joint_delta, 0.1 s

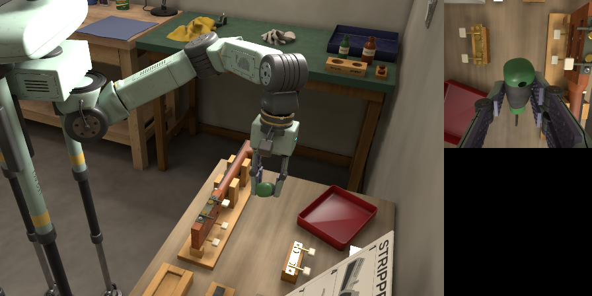R joints -20 115 79 82 63 98 40, 701 -252 160, -3 -10 -99, -95 30 0, 33. Torso joints 618. Base. Camera 626 -892 689, -3 82 -57, 100 5 3

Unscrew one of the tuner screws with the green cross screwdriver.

R460463461512474466512496 B500500500
